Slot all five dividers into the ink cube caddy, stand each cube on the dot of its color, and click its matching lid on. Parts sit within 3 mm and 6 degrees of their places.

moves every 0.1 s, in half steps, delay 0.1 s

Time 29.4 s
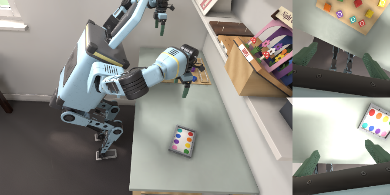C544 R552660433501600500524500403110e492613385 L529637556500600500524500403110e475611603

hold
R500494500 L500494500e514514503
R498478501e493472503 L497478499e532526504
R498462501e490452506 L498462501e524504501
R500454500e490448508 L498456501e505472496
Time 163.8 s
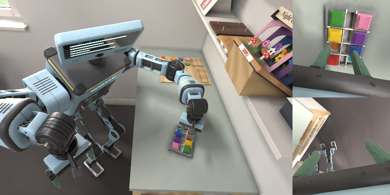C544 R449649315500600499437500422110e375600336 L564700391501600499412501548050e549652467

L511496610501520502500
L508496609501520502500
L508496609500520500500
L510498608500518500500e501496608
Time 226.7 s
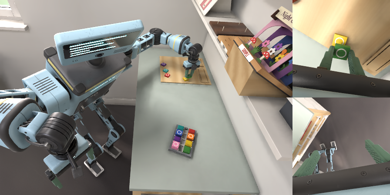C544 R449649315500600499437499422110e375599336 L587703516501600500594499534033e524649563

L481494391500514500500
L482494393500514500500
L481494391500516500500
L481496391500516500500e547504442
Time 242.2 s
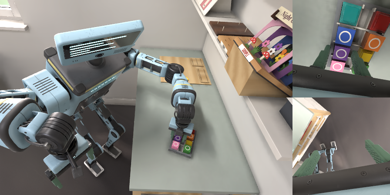C544 R449649315500600499437500422110e375600336 L551706386501600499593498463050e547656463

L500478500
L501470523e512480523
L501472565500504500500
L501478597500506500500
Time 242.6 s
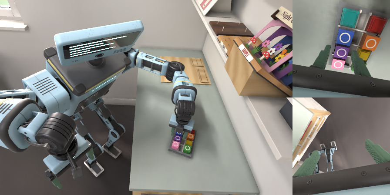C544 R449649315500600499437500422110e375600336 L551702389502600499593498463050e548654464

L501486608500506500500
L500494610501506502500
L498498611501506502500
L499498613503506501500
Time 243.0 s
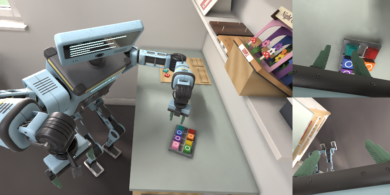C544 R449649315500600499437500422110e375600336 L551699413501600498591498459050e554653486

L499498613503506501500
L500500615501506502500
L500502615501506502500e482494613
L500504615503506501500e473492613
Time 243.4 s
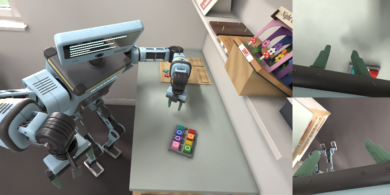C544 R449649315500600499437500422110e375600336 L550699438501600498589498455050e554654511

L499502613502506499500e464494612
L502504611500506500500e453494612
L507504612501506502500
L511504612503506501500
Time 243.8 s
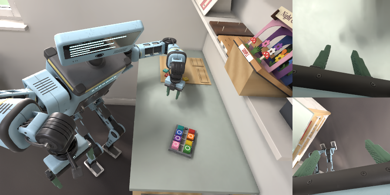C544 R449649315500600499437500422110e375600336 L550699462501600498587498451050e546652536

L517506610503508501500
L519504609
L515506611500506500500
L509506611500506500500
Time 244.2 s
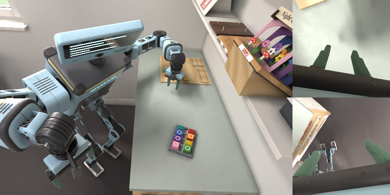C544 R449649315500600499437500422110e375600336 L553700487501600499585499447050e531650557

L502506611500506500500e410492565
L494506611502506499500e405494558
L485508610502506499500
L480510610503506501500
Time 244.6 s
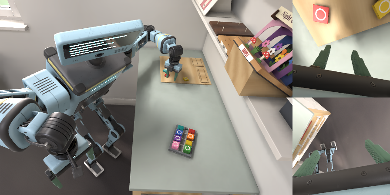C544 R449649316500600499437500422110e375599336 L553702511501600499582499442050e510648572

L478510610501506502500
L482512605500506500500e410494524
L489514600500504500500e426500515
L496514584500504500500e445500509
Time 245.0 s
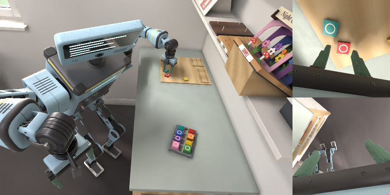C544 R449649315500600499437500422110e375600336 L549704534501600499579499439050e489645580

L498516557e469500504
L500512532502502499500
hold
hold
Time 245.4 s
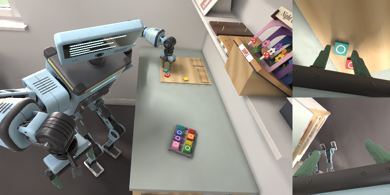C544 R449649316500600499437500422110e375599336 L548707545501600499578499437050e480645581

L500500500
hold
L500508500
L499518498501498502500
L499522498
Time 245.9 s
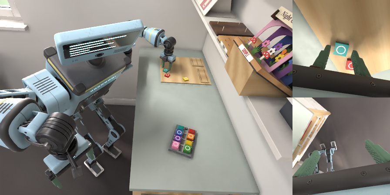C544 R449649315500600499437500422110e375599336 L548708545501600500578499437050e480645581

L500520500
L500514500
hold
L500502500
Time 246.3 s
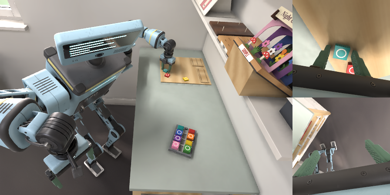C544 R449649315500600499437500422110e375599336 L548712545500600500578500438050e481645581

L500500500500500500460
L500500500500500500460
L500500500500500500460
L500500500500500500490
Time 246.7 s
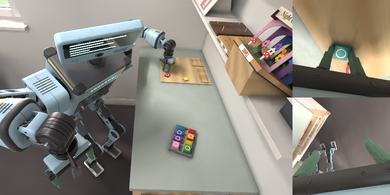C544 R449649315500600499437500422110e375599336 L548712545500600500578500438034e481645581

L500498500500500500490
L500486500500500500490
L500472494e498506501
L502466458499498498500
